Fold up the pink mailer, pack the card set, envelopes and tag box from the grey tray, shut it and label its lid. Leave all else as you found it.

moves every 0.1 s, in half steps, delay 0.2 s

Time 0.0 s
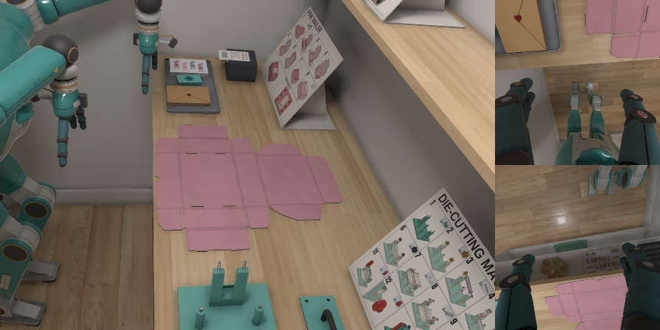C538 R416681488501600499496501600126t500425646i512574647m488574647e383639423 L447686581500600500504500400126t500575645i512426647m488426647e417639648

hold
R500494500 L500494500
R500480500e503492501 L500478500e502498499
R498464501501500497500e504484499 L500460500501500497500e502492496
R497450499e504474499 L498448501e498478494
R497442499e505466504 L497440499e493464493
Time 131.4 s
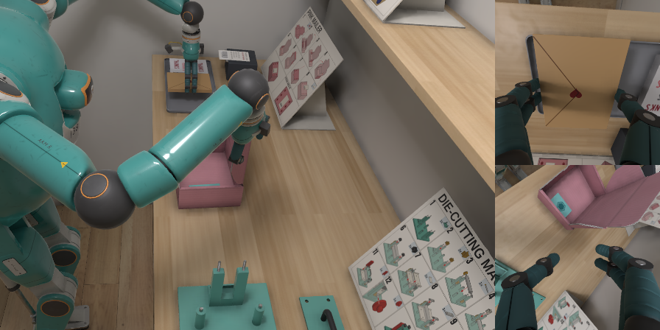C538 R519653465511586550540450577053t500464645i512535647m488534646e462634392 L474704620500600500484500599106t500564646i512440647m488440647e404626635

R500502500 L493470420498498501500m500510501
L491490399498496501500i500510501
L490498390t500485502m500511501
L490500388500496500500e542498480
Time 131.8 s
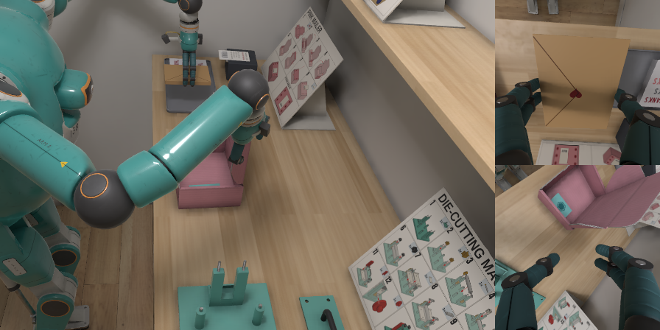C538 R519653465511586550540450577053t500464645i512535647m488534646e462634392 L473693607500600500483500599106t500563646i512440647m488440647e404621634

L489500389
L493500388498498501500
L497504387498498501500
L506504389498496501500
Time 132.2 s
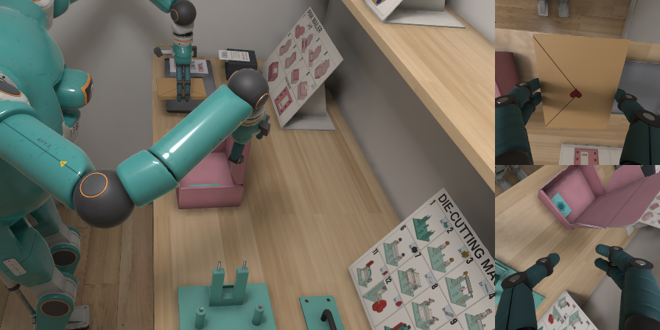C538 R519653465511586550540450577053t500464645i512535647m488534646e461634392 L471693586501600501481500598106t500563646i512440647m488440647e412621630

L511506390e576508445
L517510391e578508437
L523510392498498501500t500486502i500509501m500510501e575512429
L526508394
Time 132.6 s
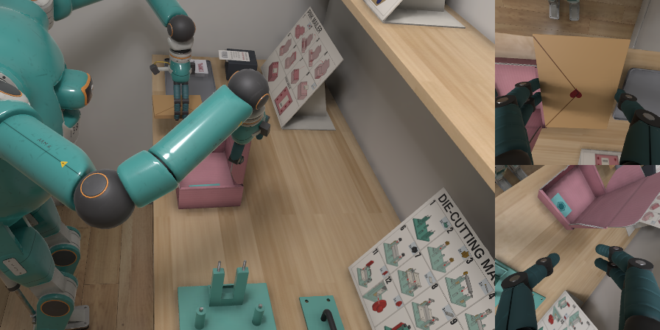C538 R519653465511586550540450577053t500464645i512535647m488534646e462634392 L472695559500600500479500598106t500563646i512440647m488440647e428623621

L530510399
L539512412
L553510432
L565508450
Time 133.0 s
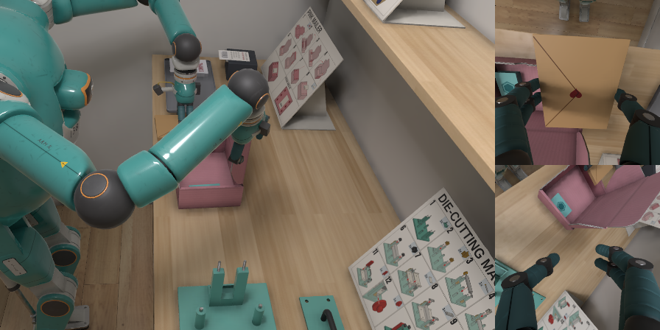C538 R519653465511586550540450577053t500464645i512535647m488534646e462634392 L478697536499600500478500598106t500563646i512440647m488440647e443626604

L573508462499498498500
L561506475
L529504490
hold
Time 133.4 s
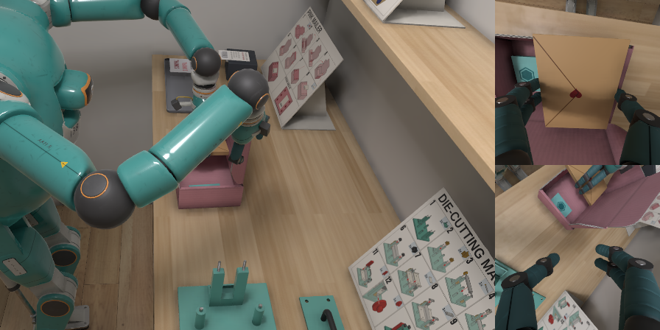C538 R519653465511586550540450577053t500464645i512535647m488534646e462634392 L493699526499600500477500597106t500563646i512440647m488440647e451630589

hold
hold
hold
L502522499500502500500e501506494
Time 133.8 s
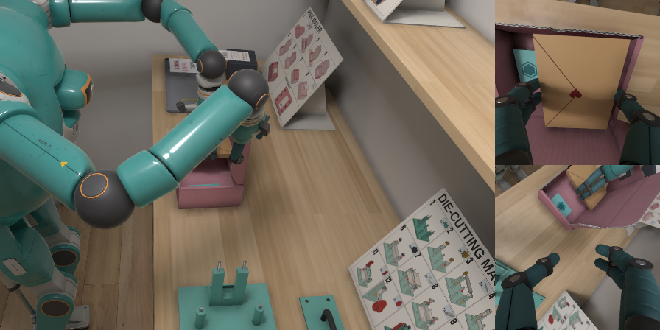C538 R519653465511586550540450577053t500464645i512535647m488534646e462634392 L495699525500600500477500597106t500563646i512440647m488440647e452631586

L502546499e503518493
L499558498
L498558501
L501550502
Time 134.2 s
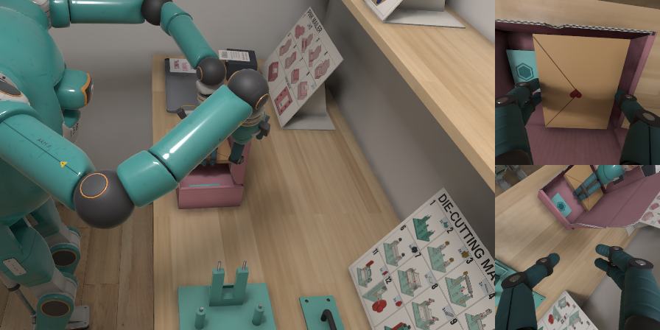C538 R519653465511586550540450577053t500464645i512535647m488534646e462634392 L495704525500600500478500598106t500563646i512440647m488440647e453632585

L502546499
L503538501
L503530501
L503516501
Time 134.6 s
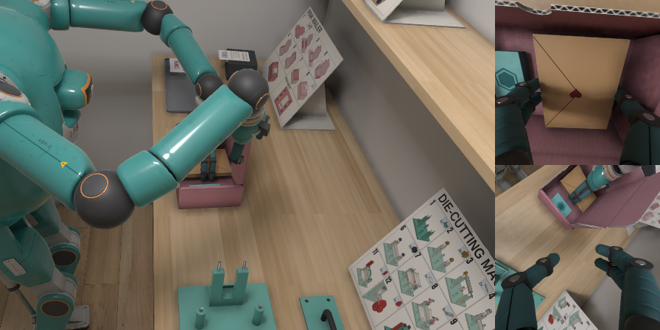C538 R519653465511586550540450577053t500464645i512535647m488534646e462634392 L495717525500600500478500598106t500563646i512440647m488440647e453639584

hold
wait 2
L500500500t500493501i500505501m500505501
L500502500t500499500i500500501m500500501
Lt500502500i500498500m500499500
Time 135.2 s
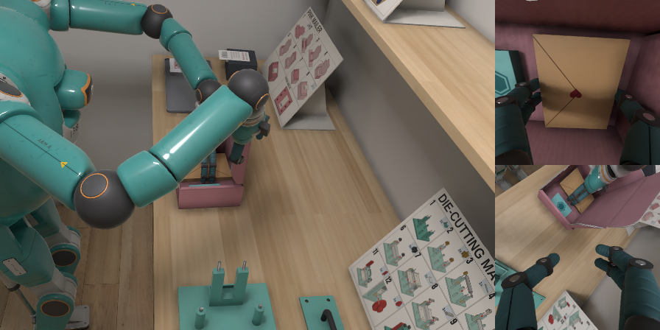C538 R519653465511586550540450577053t500464645i512535647m488534646e462634392 L495720525500600500478500598106t500563646i512440647m488440647e453642584

Lt500503500i500498500m500498500
Lt500504500i500497500m500497500
Lt500505500i500494500m500494500
Lt500503500
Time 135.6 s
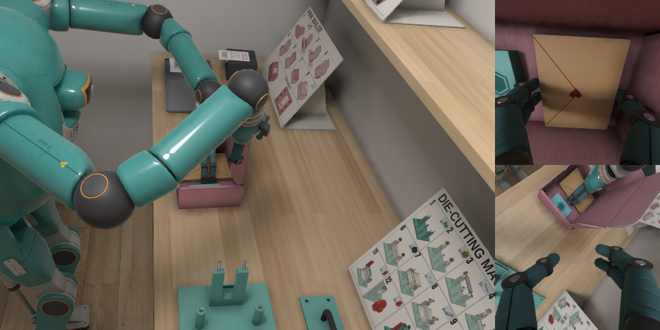C538 R519653465511586550540450577053t500464645i512535647m488534646e462634392 L495720525500600500478500598112t500567646i512437647m488437647e453642584

Lt500501500
hold
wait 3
L500486500
L500458500
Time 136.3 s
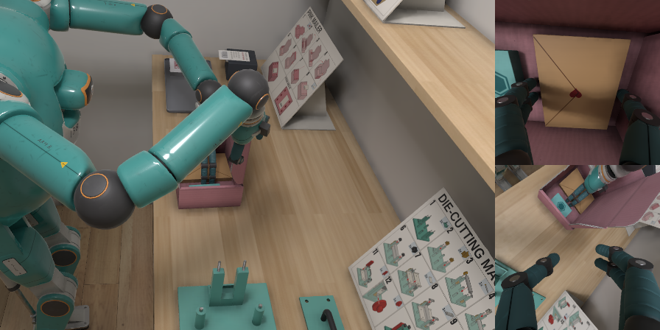C538 R519653465511586550540450577053t500464645i512535647m488534646e462634392 L495720525500600500478500598120t500569646i512432647m488432647e453642584

L500428500
L498410501e498444508
L485418506t500499500
L460440516
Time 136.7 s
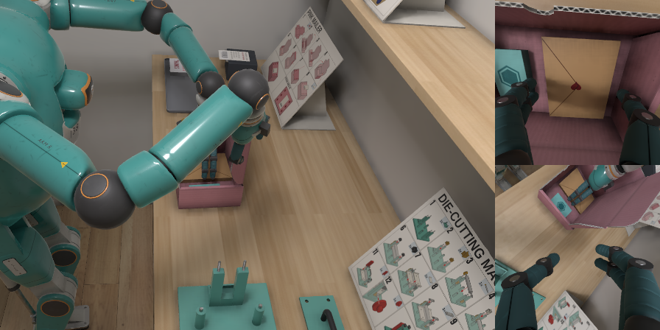C538 R519653465511586550540450577053t500464645i512535647m488534646e462634392 L495712525500600500478500598121t500570646i512432647m488432647e453638585

L437470529
L425486542
L430496561
L449494581501502502500e451484577
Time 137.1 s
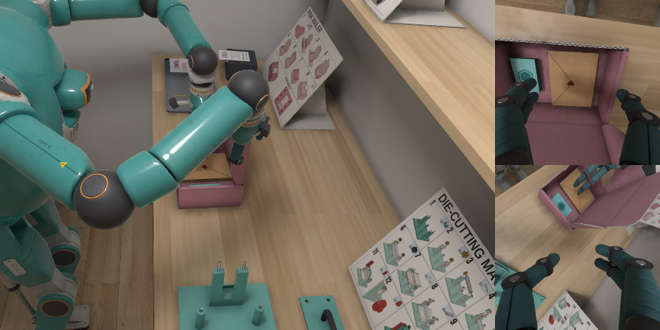C538 R519653465511586550540450577053t500464645i512535647m488534646e462634392 L488698529500600500478500598120t500569646i512432647m488432647e450629593

L467490596e443480579
L475486600501502502500t500501500e436482576
L477486604500502500500e431484572
L481488606500502500500
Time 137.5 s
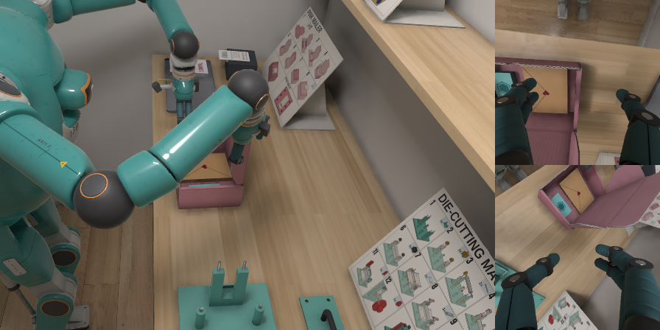C538 R519653465511586550540450577053t500464645i512535647m488534646e462634392 L476696545500600500479500598119t500569646i512432647m488432647e439625609

L486490607
L491492606
L495498605501502502500
L499500608
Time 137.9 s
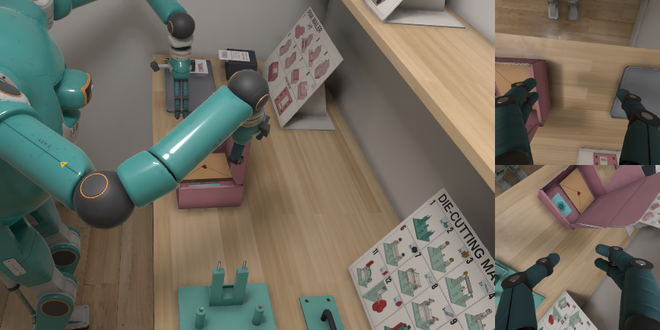C538 R519653465511586550540450577053t500464645i512535647m488534646e462634392 L471694568500600499480501598121t500570646i512432647m488432647e423623624

L499500608e443488527
L499500608502500499500e447488522
L499500608e452492519
L499500608e461498515
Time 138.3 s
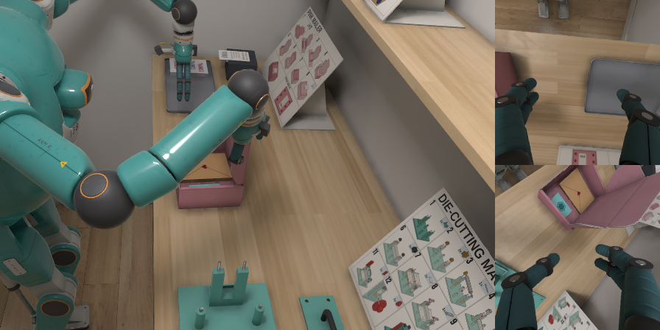C538 R519653465511586550540450577053t500464645i512535647m488534646e462634392 L470693591499600499481501598121t500570646i512432647m488432647e410621632

L499500608e465498512
L501500607502502499500e474498508
L499500608
L497500609
